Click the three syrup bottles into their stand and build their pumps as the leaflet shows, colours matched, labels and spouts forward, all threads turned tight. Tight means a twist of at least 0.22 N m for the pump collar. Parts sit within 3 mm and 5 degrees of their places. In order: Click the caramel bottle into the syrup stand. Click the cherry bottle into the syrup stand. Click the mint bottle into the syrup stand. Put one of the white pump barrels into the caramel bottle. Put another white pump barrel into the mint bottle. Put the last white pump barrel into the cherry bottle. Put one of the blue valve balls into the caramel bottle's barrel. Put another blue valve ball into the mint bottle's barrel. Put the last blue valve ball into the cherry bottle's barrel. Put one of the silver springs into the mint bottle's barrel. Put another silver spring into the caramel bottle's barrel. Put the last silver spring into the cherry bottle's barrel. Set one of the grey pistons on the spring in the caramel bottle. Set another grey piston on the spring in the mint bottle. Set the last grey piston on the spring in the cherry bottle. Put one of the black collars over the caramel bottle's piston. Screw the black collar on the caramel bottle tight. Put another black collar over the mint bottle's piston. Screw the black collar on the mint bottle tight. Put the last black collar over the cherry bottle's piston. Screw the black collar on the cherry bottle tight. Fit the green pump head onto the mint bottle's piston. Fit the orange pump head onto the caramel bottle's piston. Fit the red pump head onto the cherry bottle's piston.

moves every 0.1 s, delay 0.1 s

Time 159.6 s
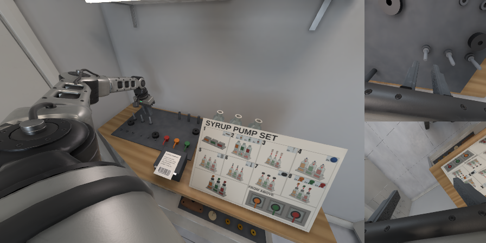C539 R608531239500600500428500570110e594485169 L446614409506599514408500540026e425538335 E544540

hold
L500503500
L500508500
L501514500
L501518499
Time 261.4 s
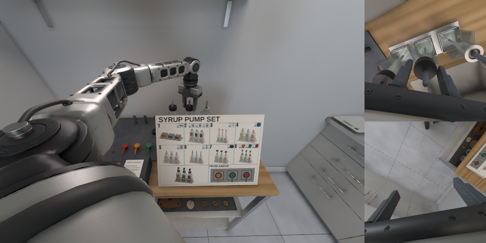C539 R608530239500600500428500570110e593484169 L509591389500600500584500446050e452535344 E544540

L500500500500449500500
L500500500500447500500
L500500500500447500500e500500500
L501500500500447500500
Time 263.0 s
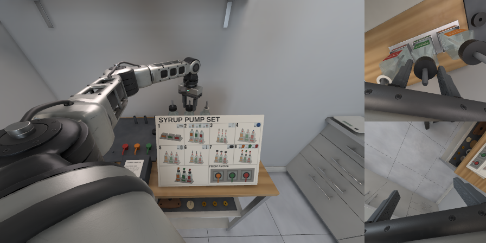C539 R608530239500600500428500570110e593484169 L509592389500600501409500541050e453537344 E544540

L500500500500447500500
L500500500500447500500
L500500500500447499500e499500500
L500500500500447500500
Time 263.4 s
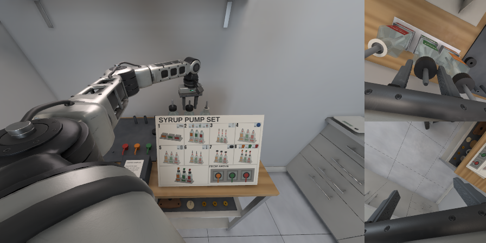C539 R608530239500600500428500570110e593484169 L509592389500600500408500462050e453537344 E544540

L500500500500448500500
L500500500500450500500e498499499
L500500500500462500500
L500499500500476500500
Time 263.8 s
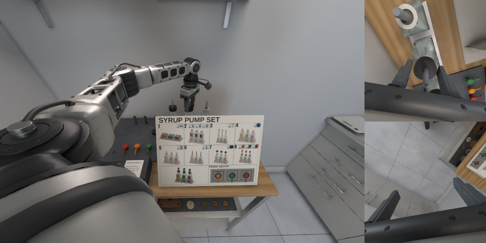C539 R608531239500600500428500570110e593484169 L509592389500600500453500412050e453537344 E544540

L500500500500488500500
hold
hold
L500500500500500500486
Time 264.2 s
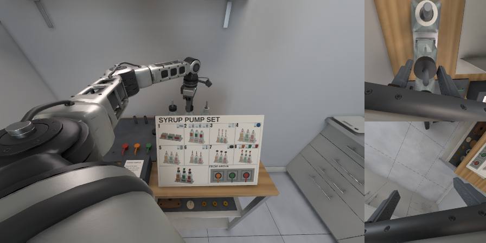C539 R608530239500600500428500570110e593484169 L509592389500600500475500403050e453537344 E544540

hold
hold
hold
L500500500500502500500
L500502500500508500490
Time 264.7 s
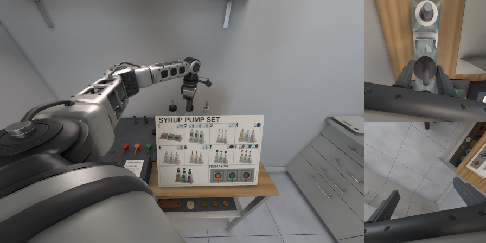C539 R608530239500600500428500570110e593484169 L509592389500600500475500403042e453537344 E544540

L500503500500518500500
L500503500500532500500
L500504500500545500500
L500504500500551500500e499498500
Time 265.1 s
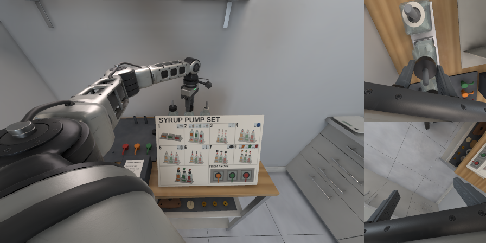C539 R608531239500600500428500570110e593484170 L509592390500600500441500419042e453537344 E544540

L500504500500552500500
L500504500500552500500
L500504500500552500500
L500504500500552500500
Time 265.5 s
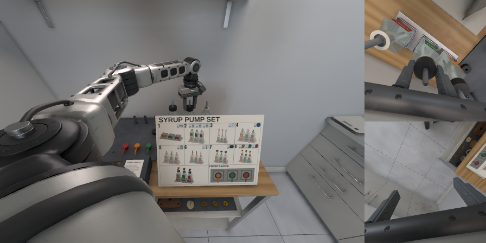C539 R608530239500600500428500570110e593484170 L509591390500600500403500475042e453536344 E544540

L500504500500552500500
L500504500500551500500e499497500
L500504500500551500500
L500504500500552500500
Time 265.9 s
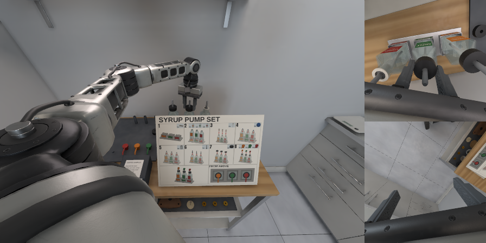C539 R608530239500600500428500570110e593484170 L509592390500600500419500558042e453536344 E544540

L500504500500552500500
L500504500500552500500
L501504500500552500500
L501504500500552500500e500497500
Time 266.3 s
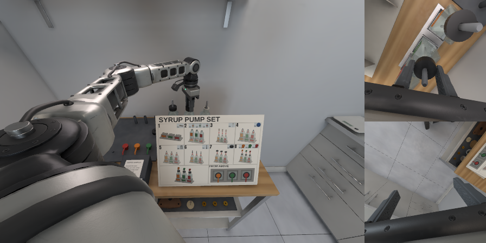C539 R608530239500600500428500570110e593484170 L509592390500600500484500599042e453536344 E544540

L501504500500552500500
L500504500501552500500
L500504500501552500500
L501504500500552500500
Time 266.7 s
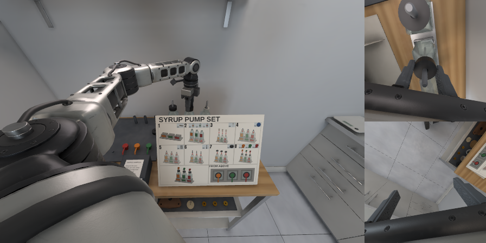C539 R608530239500600500428500570110e593484170 L509592390500600500551500586042e452535344 E544540

L501504500500552500500
L501504500501552500500
L500504500501552500500e498497500
L500504500500552500500
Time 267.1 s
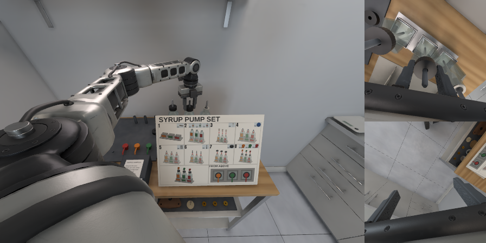C539 R608530239500600500428500570110e593484170 L509592390500600500599500516042e453535344 E544540

L500503500500550500500
L500502500500538500500
L500501500500524500500
L500501500500514500500
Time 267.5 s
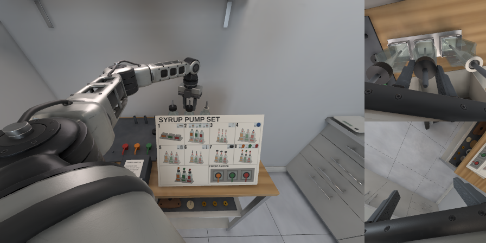C539 R608530239500600500428500570110e593484169 L509592390500600500591500458042e452535344 E544540

hold
hold
L500501500500501500510
L500501500500501500508
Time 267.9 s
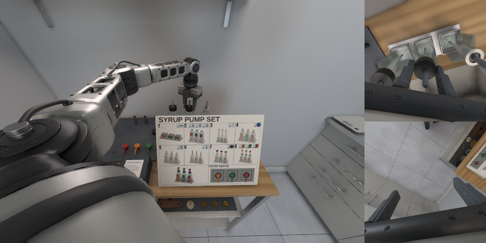C539 R608530239500600500428500570110e593484169 L509592390500600500586500448045e452536344 E544540

hold
hold
hold
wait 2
L500491500
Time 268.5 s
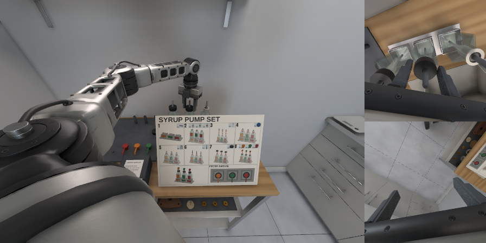C539 R608530239500600500428500570110e593484169 L509592390500600500585500447050e452536344 E544540

L499481500500499500500
L495471499500495500500
L490466499500488500508
L482470498500478500500
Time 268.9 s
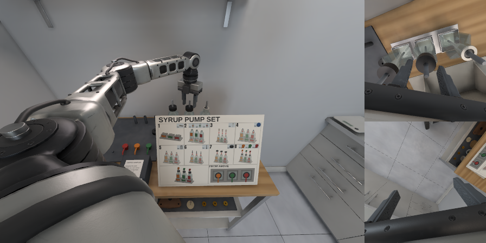C539 R608530239500600500428500570110e593484169 L508584389500600500587500450050e451533344 E544540

L474479498500469500500e479490496
L466488497499461500500
L462494496499455500500
L460499496499453500500
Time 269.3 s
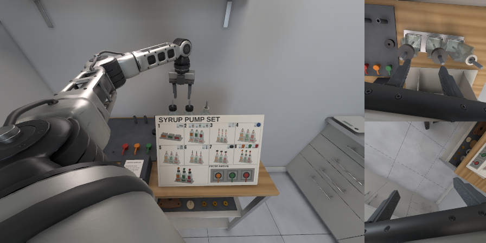C539 R608530239500600500428500570110e593484169 L495574388501600500600499503058e438530341 E544540

L461502497500454500500
L464508497500457500500
L467517497499461500500
L472527498499466500500
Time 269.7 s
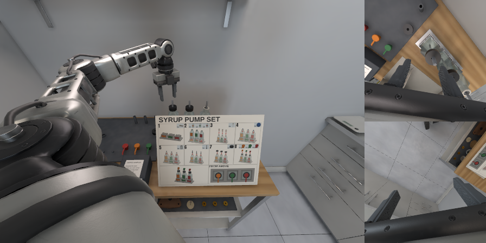C539 R608530239500600500428500570110e593484169 L478577387501600501576499565058e425532336 E544540

L476535498500471500500
L479542498500476500500
L482547499500478500500
L483549499500479500500
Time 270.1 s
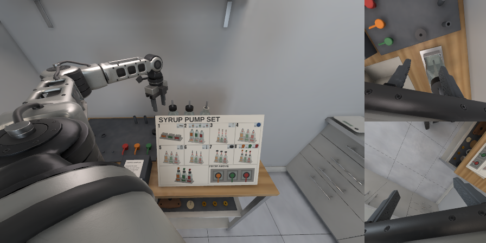C539 R608530239500600500428500570110e593484169 L468591386500600500546499589058e420533332 E544540

L483549499500480500500
L484547499500482500500
L486543499500484500500
L491531499500489500500
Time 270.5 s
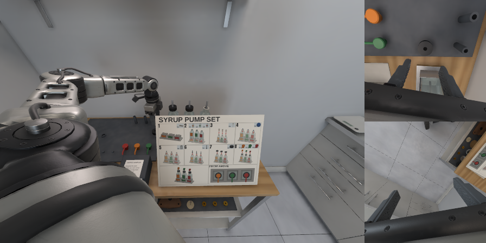C539 R608530239500600500428500570110e593484169 L461612385500600500516500599058e418536331 E544540

L495517499500494500500
L498509499
L499505500500499500500
hold
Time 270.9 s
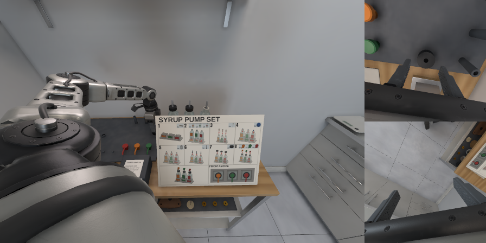C539 R608530239500600500428500570110e593484169 L458622385500600500504500600058e419538332 E544540

hold
hold
L500505500e503498503
L500512501
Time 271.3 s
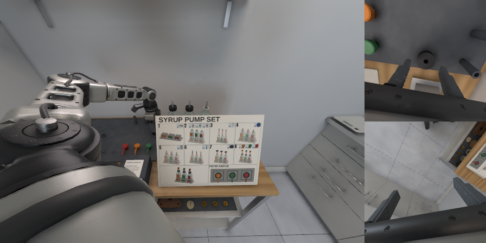C539 R608530239500600500428500570110e593484169 L458624385500600500504500600058e420538332 E544540

L500518502
L499521500
L500516500
L500510500
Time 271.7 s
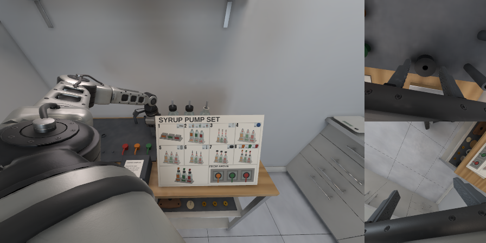C539 R608530239500600500428500570110e593484169 L458631385500600500504500600058e423540334 E544540

hold
L500501500
L500500500501500500479
hold
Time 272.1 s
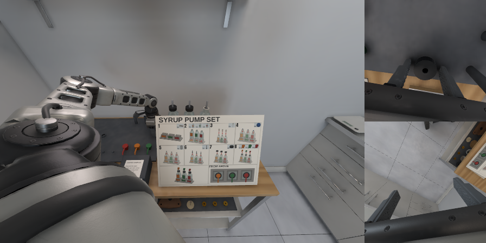C539 R608530239500600500428500570110e593484169 L458633385500600500504500600058e423541334 E544540

L500500500
hold
hold
L500500500500500500492
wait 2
L500491500
L501479500500499500500
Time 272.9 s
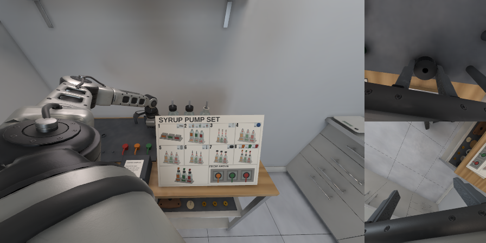C539 R608530239500600500428500570110e593484169 L458632385500600501504499600042e422540333 E544540

L504464500500497500500
L507453500499495500500
L512449501499493500500
L516449501500490500500
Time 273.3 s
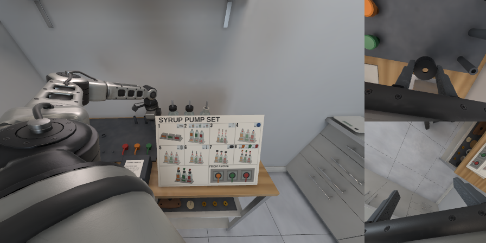C539 R608530239500600500428500570110e593484169 L460615385500600500498500600042e418536331 E544540

L520450501500488500500
L521450500499487500500
L522451500499487500500
L524453501500486500500
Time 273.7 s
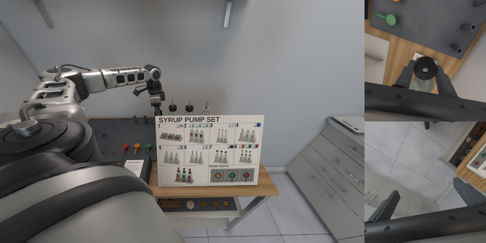C539 R608530239500600500428500570110e593484169 L468595386500600500482500598042e420534332 E544540

Re500500500 L528459502500483500500e520491512
L533467502500480500500
L540477501500476500500
L545487501500472500500
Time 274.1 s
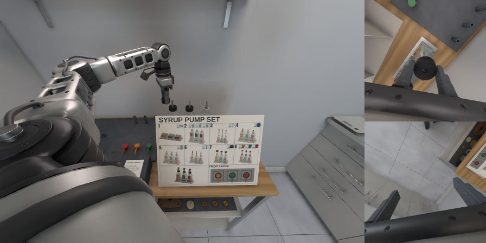C539 R608530239500600500428500570110e593484169 L482575386500600500453500588042e432530339 E544540

L550494502500469500500
L553500503500468500500
L555503502500467500500
L555503502501466499500e548496506
